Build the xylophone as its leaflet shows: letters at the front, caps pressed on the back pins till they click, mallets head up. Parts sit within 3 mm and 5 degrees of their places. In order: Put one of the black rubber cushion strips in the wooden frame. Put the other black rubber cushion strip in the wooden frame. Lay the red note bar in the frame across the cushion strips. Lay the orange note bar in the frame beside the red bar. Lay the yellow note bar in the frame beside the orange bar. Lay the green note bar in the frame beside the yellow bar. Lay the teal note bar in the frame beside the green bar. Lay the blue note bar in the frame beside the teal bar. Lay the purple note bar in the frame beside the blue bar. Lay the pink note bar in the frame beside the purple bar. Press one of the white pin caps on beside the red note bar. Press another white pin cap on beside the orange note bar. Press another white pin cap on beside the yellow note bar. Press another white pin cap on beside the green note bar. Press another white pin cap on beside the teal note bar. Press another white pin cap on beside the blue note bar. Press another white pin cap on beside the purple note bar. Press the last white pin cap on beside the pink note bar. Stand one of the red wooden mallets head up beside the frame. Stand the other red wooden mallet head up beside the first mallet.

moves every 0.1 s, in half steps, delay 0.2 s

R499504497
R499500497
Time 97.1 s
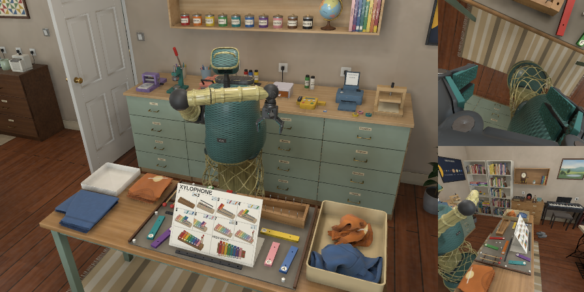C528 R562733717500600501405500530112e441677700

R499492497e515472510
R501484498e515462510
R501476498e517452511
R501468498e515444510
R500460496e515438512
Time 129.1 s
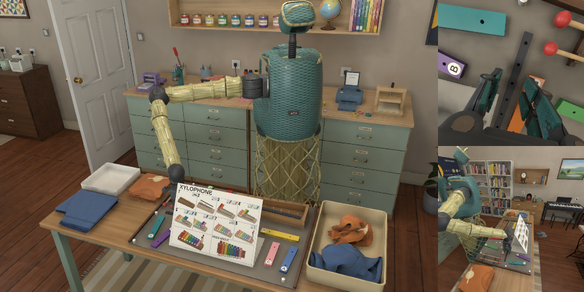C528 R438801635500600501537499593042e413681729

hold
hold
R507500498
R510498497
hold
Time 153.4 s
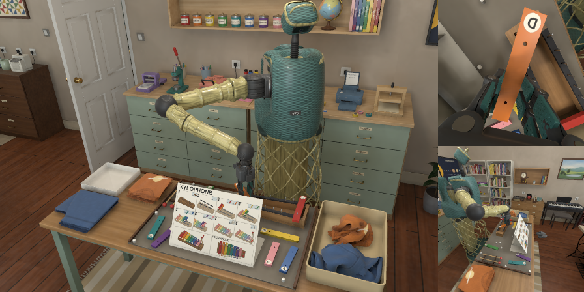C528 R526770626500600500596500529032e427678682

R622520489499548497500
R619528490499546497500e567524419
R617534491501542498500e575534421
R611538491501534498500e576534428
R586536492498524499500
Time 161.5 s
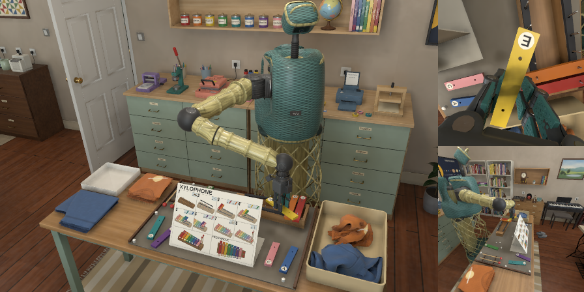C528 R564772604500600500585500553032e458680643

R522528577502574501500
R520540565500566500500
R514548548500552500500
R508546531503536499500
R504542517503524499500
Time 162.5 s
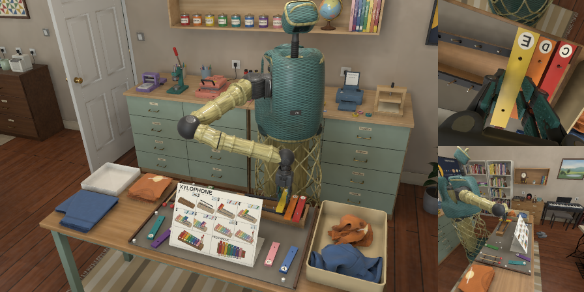C528 R570783631500600501593500464032e457691645

R501504498
R503508499e494500504
R504512500501500503500e497506501
R503512497e500504500
R501514496e497496501
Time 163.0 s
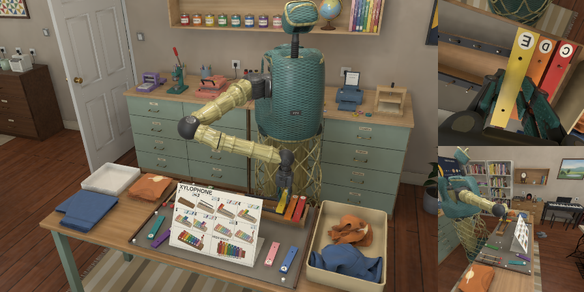C528 R571784631500600501593501463032e457692645

R501514498e494498504
R501514498e494498504
R501514498
R501514498
R501514498
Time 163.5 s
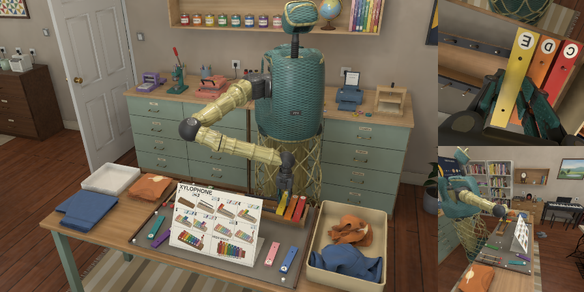C528 R571787631499600502593501463032e458694644

R501514498
R501514498500500500510
R501510498500500500509
hold
hold
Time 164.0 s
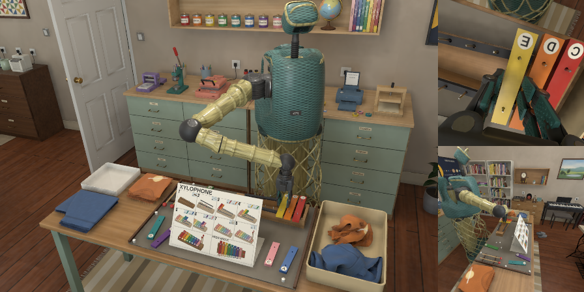C528 R571790631499600501593501463042e459695644

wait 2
R501488498
R496470500500500500518
R471466508
R442472518500502500500e436474555
R413478531e413472583
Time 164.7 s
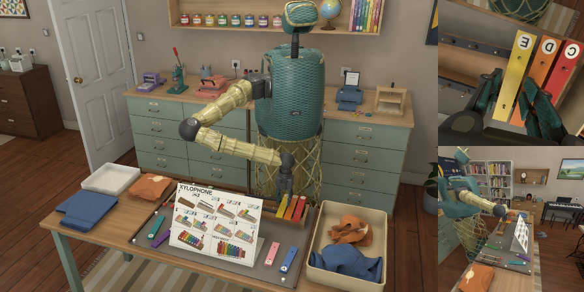C528 R570786631499600501593501463043e458693644

R396484537502502501500e401470604
R391488540502504501500e399472620
R388494541502504501500e405478633
R390494542502504501500
R390494542
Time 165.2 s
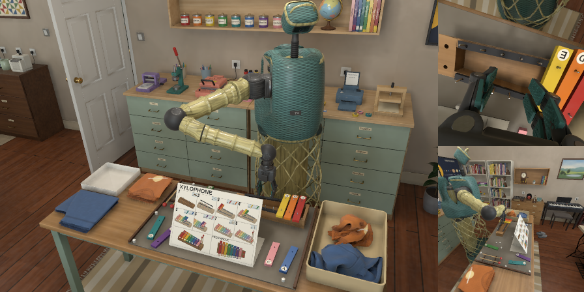C528 R547780640500600501592501461059e437687666

R388496541501504503500
R390496542501506503500
R392502542
R393512545502504501500
R397528551502504501500
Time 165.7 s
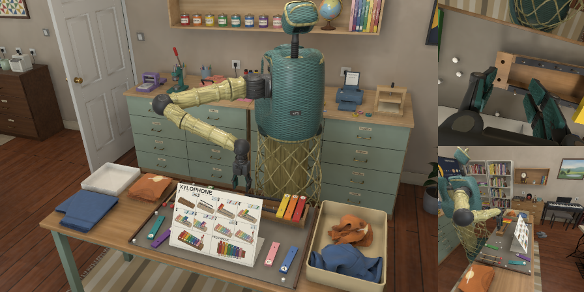C528 R516777653500600501590501457059e418682704

R401540552499504502500
R403546553499504502500
R405546554501504503500
R409546549e507490640
R417546543500502500500e512484620
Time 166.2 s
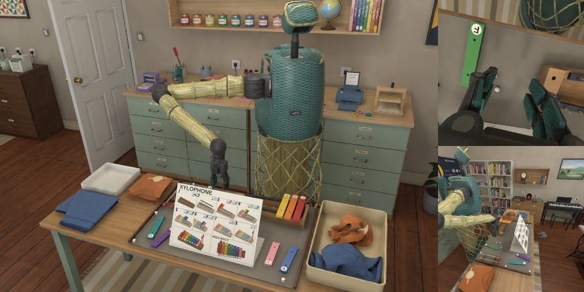C528 R488784667500600501589500454059e412681742

R435540535
R457532524
R471530515501502503500
R482526508
R490516503
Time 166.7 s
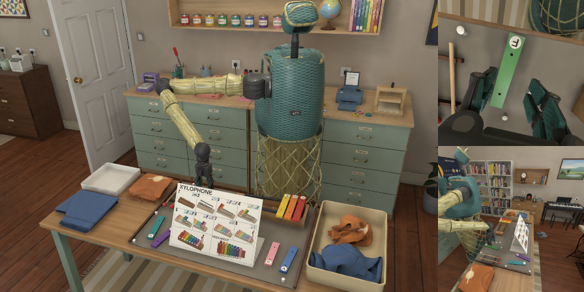C528 R468795679500600501588500453059e414679762

hold
hold
hold
hold
hold
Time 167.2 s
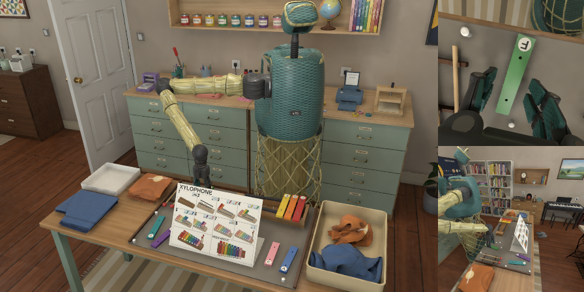C528 R465798680500600501588501452059e414679763

R503518497501500498492
R505534498
R503538497
R501532498
R500520500
hold
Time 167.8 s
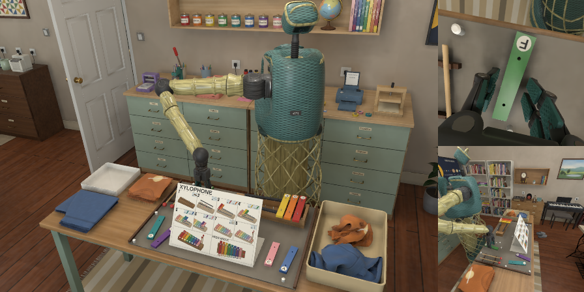C528 R466804680500600502588501452051e413680758

hold
R503502499500500500460
R503502499500500500460
R503502499500500500460
R501502498502500501465
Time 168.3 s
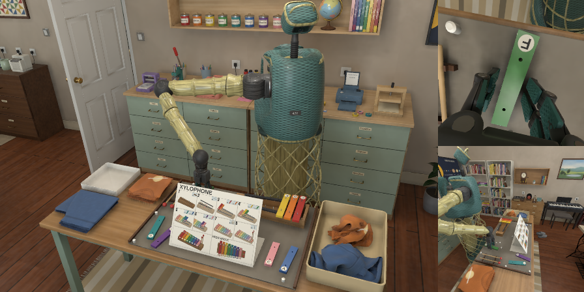C528 R466806680500600502588500452051e413680757

R501500498
R501486496500500500500
R501470496
R507450492
R519436484
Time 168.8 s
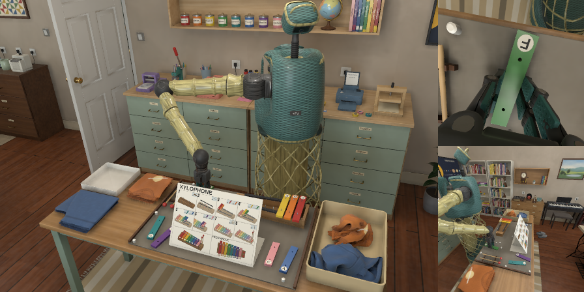C528 R466804680500600502588501452032e413680758

R542434469500498500500
R565440454
R577450444502496501500
R582458441
R583462439500496500500
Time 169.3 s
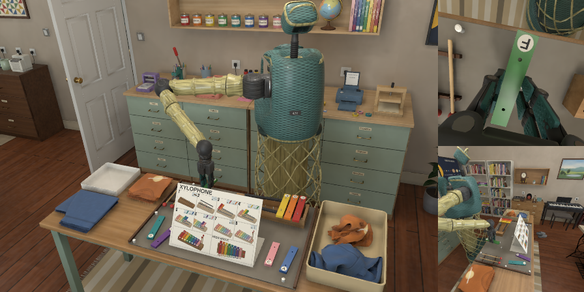C528 R474788674500600501588500453032e413680758

R584464442
R583466446500496500500
R584466447
R588468450501496498500
R592472454501496498500e517498417
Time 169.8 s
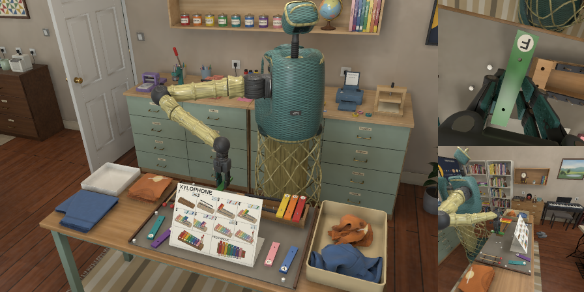C528 R497776658499600502590501456032e413681728

R597480460500496500500e523504410
R599488465500496500500
R601496466498496499500
R602502464499496497500
R601508466501496498500e553504400
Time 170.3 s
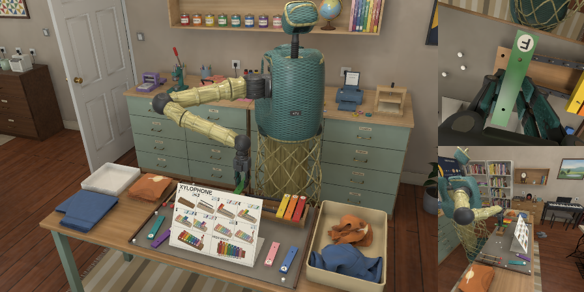C528 R522769647499600502591502459032e421680695

R601516466e561512401
R598526469498498499500e562518410
R590536472498496499500
R569540477
R544542485
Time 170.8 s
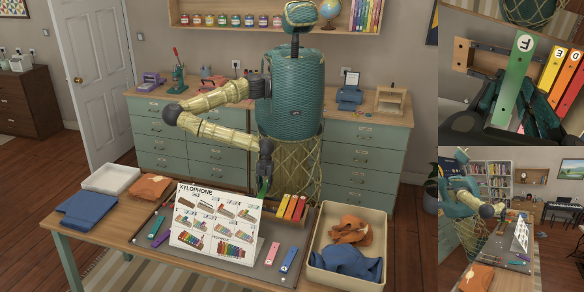C528 R550772638499600502592502462032e439684663

R523540491
R510536495
R505522498
hold
hold
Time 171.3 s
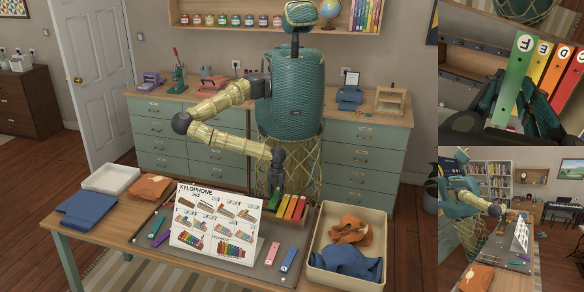C528 R561782635499600501593501463032e449690652

R499504497
hold
hold
R501504498
R503510499
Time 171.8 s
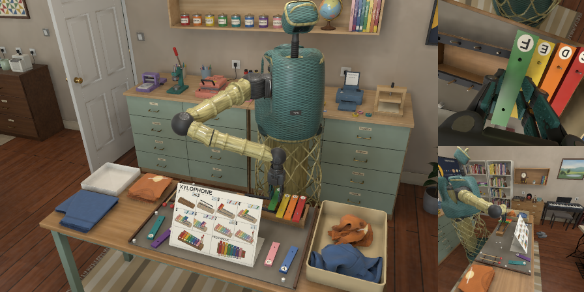C528 R561783635500600501593501463032e449690652

R503514497
R501514496
R501514498
R501514498
R501514498e493506508
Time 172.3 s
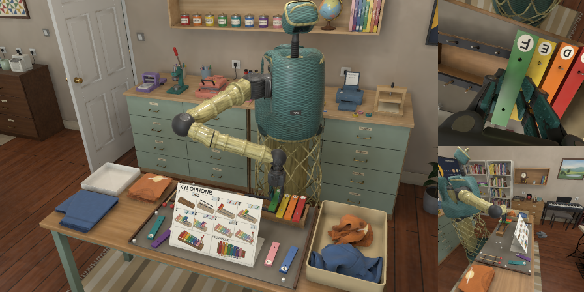C528 R561785635499600501593501463032e450691652

R501514498
R499514497
R500514496
R501514496500500500510
R501510498500500500509
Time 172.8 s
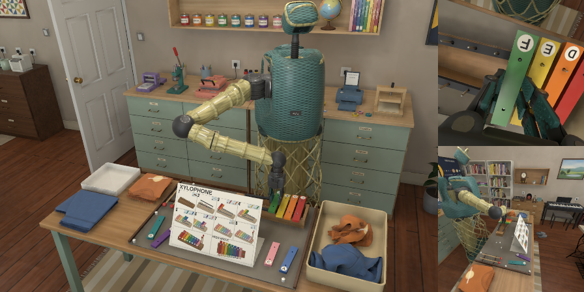C528 R561788635500600501593501463032e450693652

R501506498
hold
hold
R501504498
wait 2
R501486498
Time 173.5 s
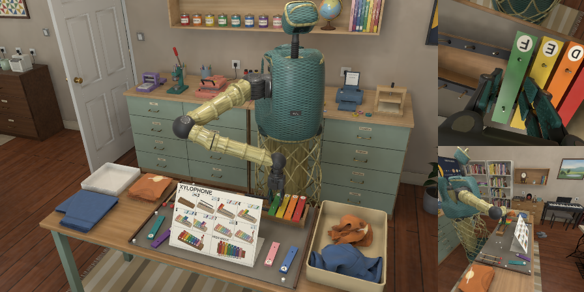C528 R561790635500600501593501463041e450694652

R496468499502500501518
R472456500
R445454505500498500500
R415456510e423462591
R393460513502498501500e408464617
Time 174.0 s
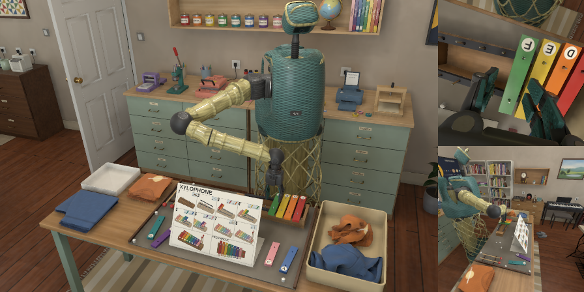C528 R557782635499600501593501463060e447690654

R384466512502498501500e409466632
R384472514502496501500
R384476512
R382478511501498503500
R381480510501496503500
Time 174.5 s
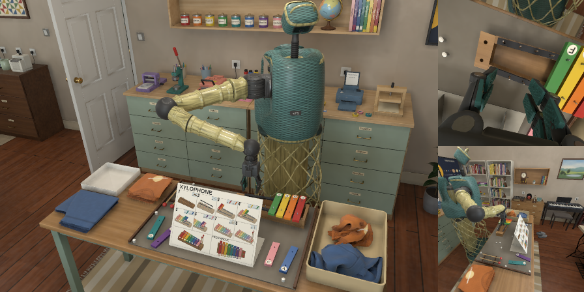C528 R527771639500600501594500466059e426681683

R381482510
R379484508502496501500
R380488506
R379490503499496502500
R379492503499496502500
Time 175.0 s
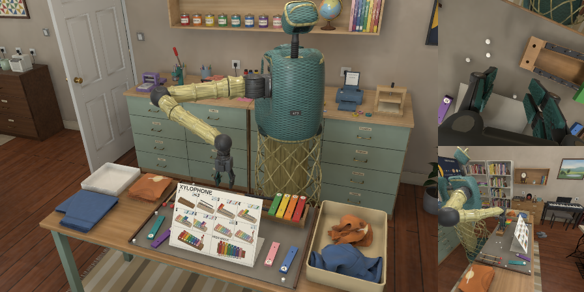C528 R494765643500600501595500469059e414677717

R379496499501496503500
R379500492501496503500
R380506482
R381514476501496503500
R384524467
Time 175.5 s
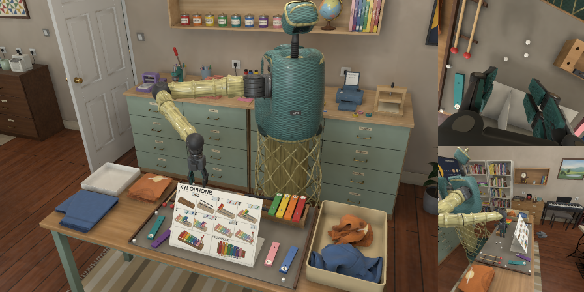C528 R461763643500600501596500472059e412679742

R392534457500496500500
R401546445
R408556437499496502500
R417562432
R425566433499498504500
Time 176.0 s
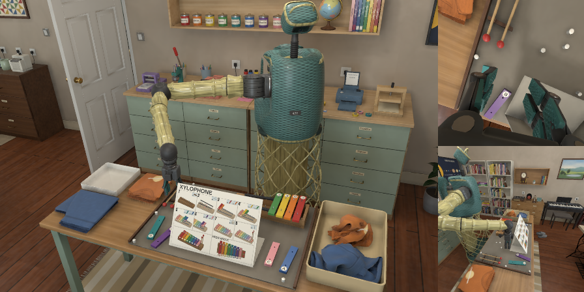C528 R430772633501600502597499475059e412679741

R435568435499498504500
R449570444499498502500
R467560457
R483550472499498504500
R498538482
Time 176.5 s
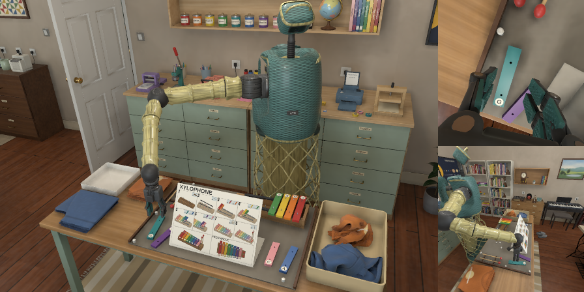C528 R410791617501600502597499478059e414678720

R506528489e497522525
R508514495
hold
R510496495
hold
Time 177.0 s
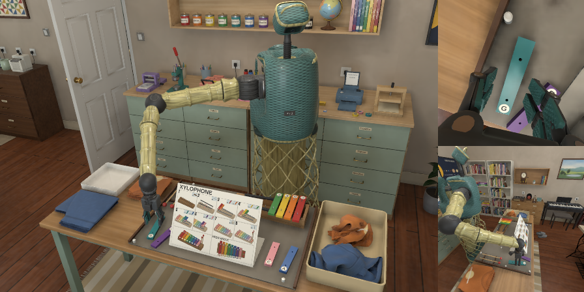C528 R407799615500600501598500478059e415682714

hold
hold
R508502497
R510502497
hold
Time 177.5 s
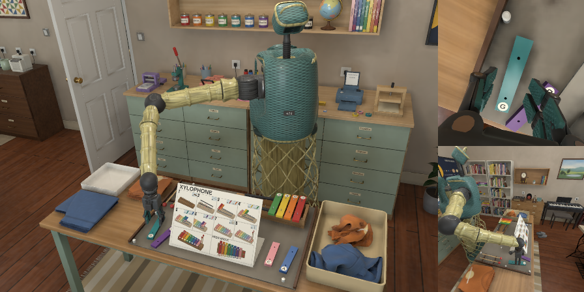C528 R408799614499600501598501478059e415682714

hold
hold
R498522499503500499492
R496538500
R498540499
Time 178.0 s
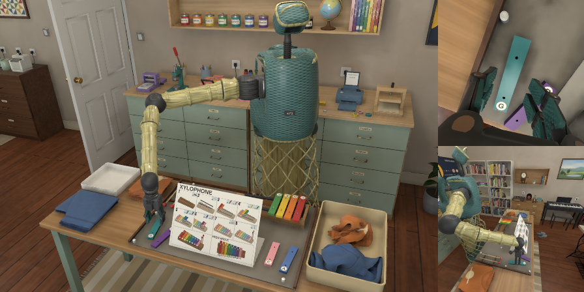C528 R409799614499600501598501478059e415682714

R501536498
R503522499
R501508498
hold
R503504499500500500460
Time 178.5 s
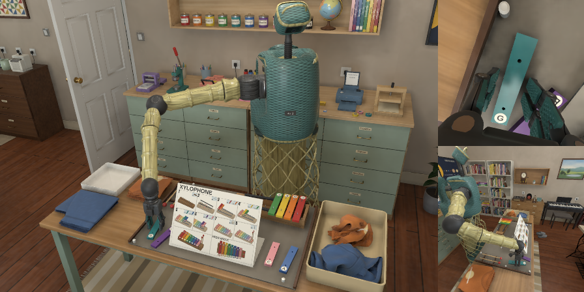C528 R408807615500600502598501478051e416683710

R503504499500500500460
R503502499501500498460
R501502498501500498467
hold
hold
hold
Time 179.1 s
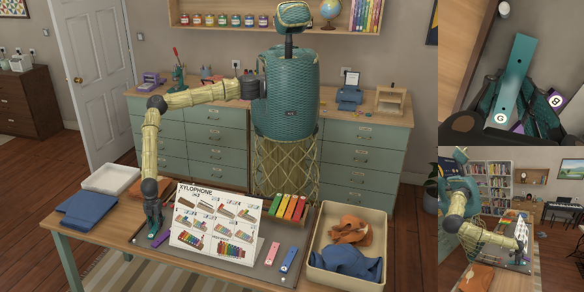C528 R408807615500600502598500478032e416684710

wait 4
R501504498
hold
R500504500
hold
hold
R501488498
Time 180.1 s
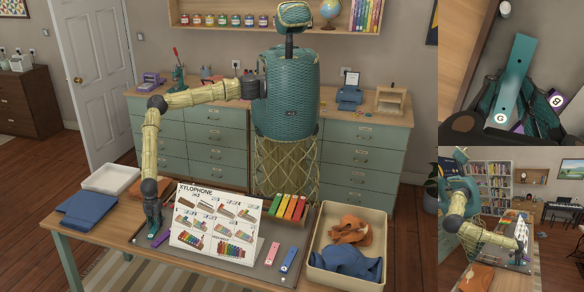C528 R407807615500600501598500478032e416684710

R503468499502498501500
R508442501500492500500
R516424508500484500500
R531408525502472501500
R547402539503460499500
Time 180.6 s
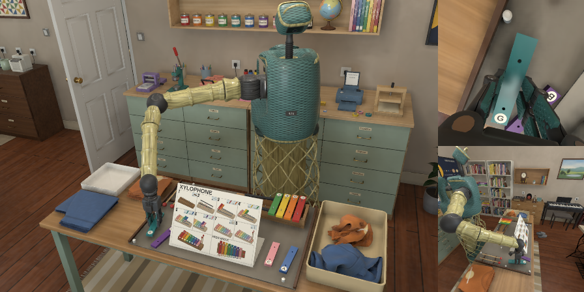C528 R408800615500600501598500481032e415682714

R558406550503452499500
R565414555503446499500
R576426554503442499500e494504611
R586438554503440499500e497506599
R600456547503436499500e500506585
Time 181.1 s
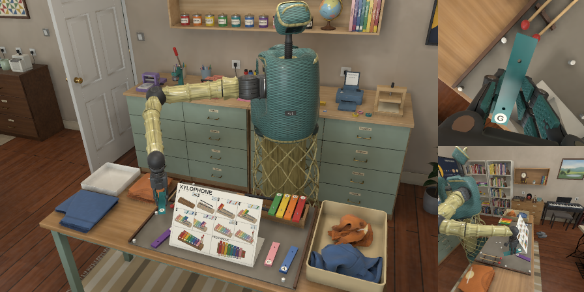C528 R419774627499600501598500519032e412679735

R608472537503432497500
R610486525503432497500
R615496518503432499500
R615506512503430499500
R614510505503430499500
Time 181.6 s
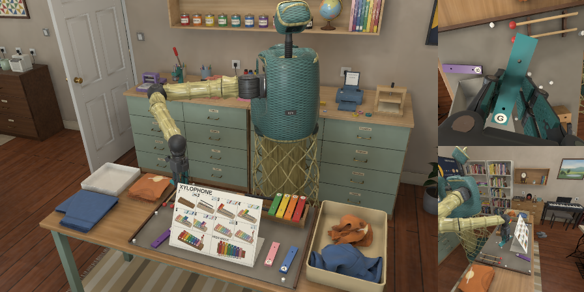C528 R446762639500600501569500572032e412679744

R613514502503430497500
R611518500503430497500
R608522496501430498500
R608524496501432498500
R606524497501434496500
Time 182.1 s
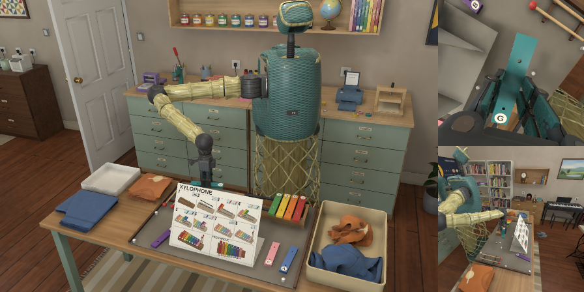C528 R478763642499600502510498599032e413678729

R605524495501434496500
R605528493500434496500
R603530494500438496500
R607532494501442498500
R616532493501444498500
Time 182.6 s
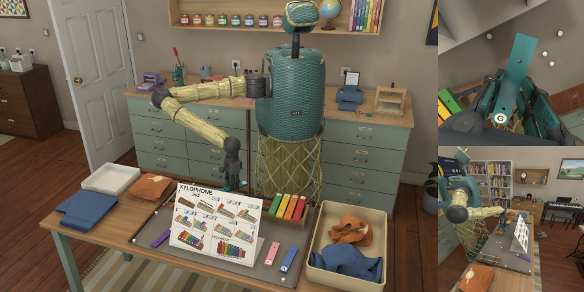C528 R510769641499600502448498585032e418676703

R621530490501450498500
R616532493500456500500
R592530494500466500500
R562526494499478497500
R538524495499486497500e504558495
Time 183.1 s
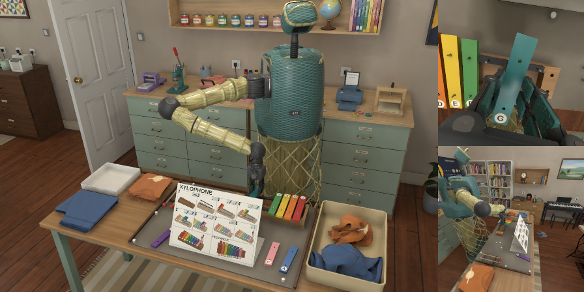C528 R540777639499600502413498549032e435676668

R527524497501490498500
R516518497
hold
hold
hold
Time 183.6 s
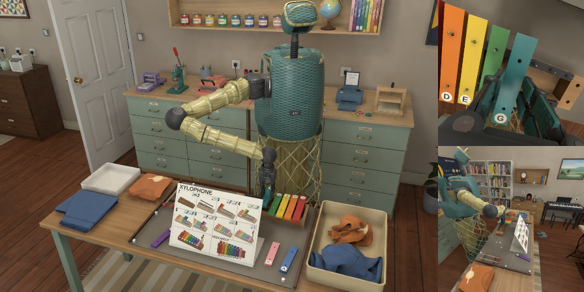C528 R551783639500600502407499536032e442686660

hold
R500504496500500500500
R501506496
R503510497498500499500
R504512495496500499500
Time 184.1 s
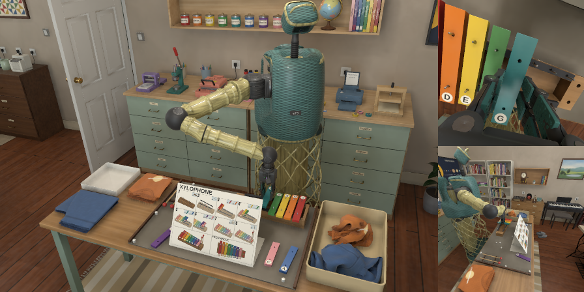C528 R551783639500600502407500536032e442686660

hold
hold
hold
hold
hold
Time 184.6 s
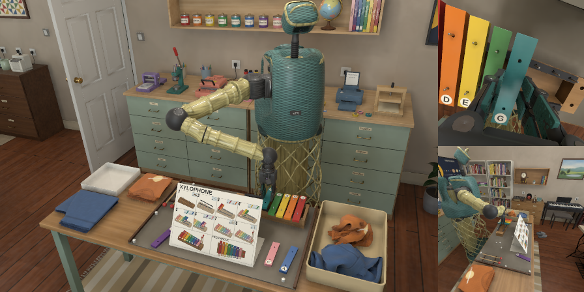C528 R552784638501600500407501536032e442686660

R499504497
R497504497
hold
hold
hold
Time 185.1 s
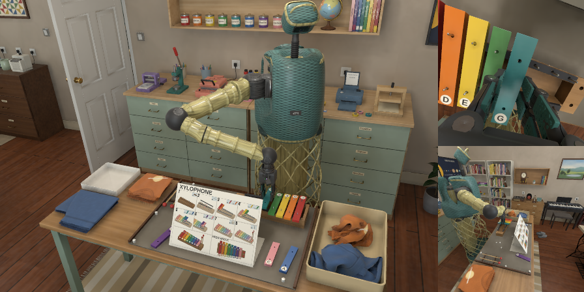C528 R551784638501600500407501537032e441686660

R503504499
R504504500
R504506500
R503510497
R501514496
R501514498
R501514498
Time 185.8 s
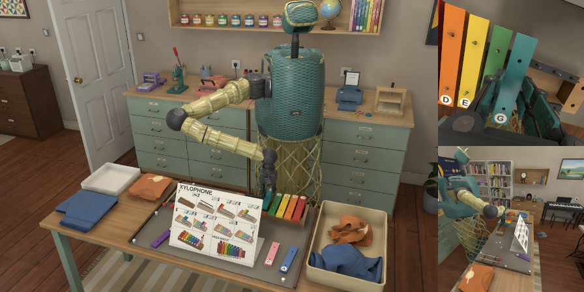C528 R552785638501600500407501537032e442687660

R501514498
R501516498
R500516500
R500512500501500503510
R501506498501500503509
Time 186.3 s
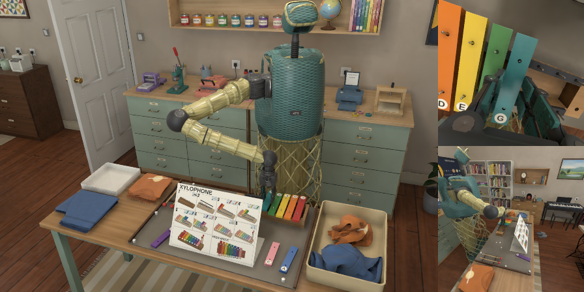C528 R552788638501600500407501537032e443688659

R501504496500500500500
hold
hold
R501502498
hold
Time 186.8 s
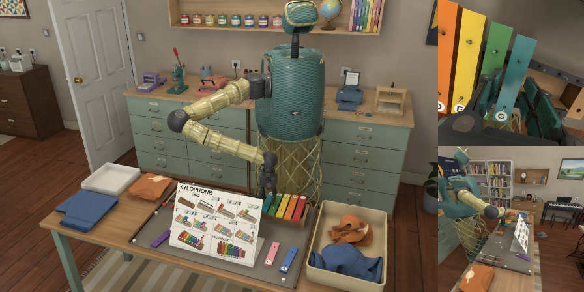C528 R552790638500600500407500537041e443689659

hold
hold
R501486496
R502468490500500500518e489482513
R507466460500502500500e500478500
R513472426e513474483
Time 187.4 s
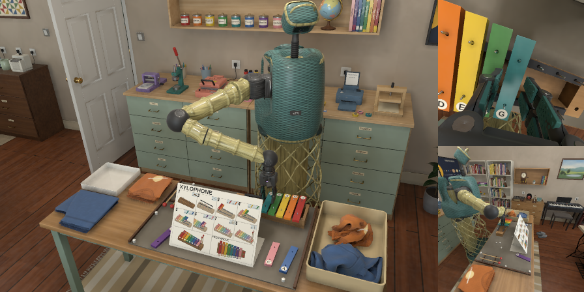C528 R552787638500600500407500537041e443688659

R517478393502502501500e524474471
R518488379502504501500e530482466
R519490370500504500500e536480462
R519494372500504500500e535484464
R519496370500506500500e537488465
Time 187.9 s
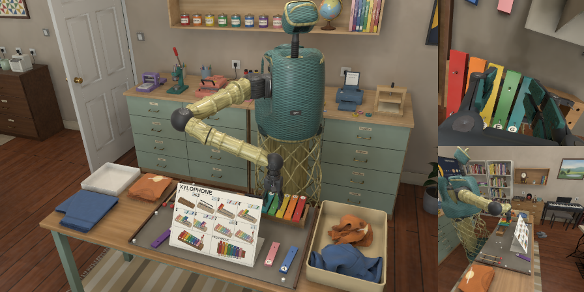C528 R555780614500600501408500539059e449684651

R517502370500506500500e541492464
R517504370497506501500e543494465
R515508371497506501500e545494466
R512516372e550502465
R510526373500504500500
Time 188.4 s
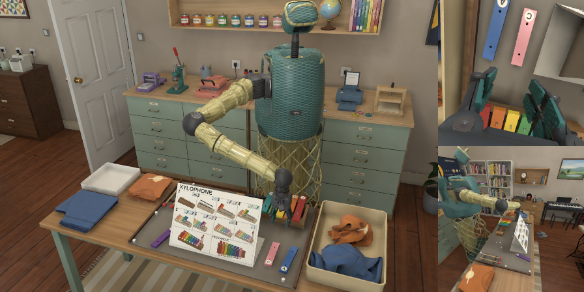C528 R560779579500600501410499544059e464684638

R505546384498504499500
R500562399497504501500
R497566430
R499560457497502501500
R498550476
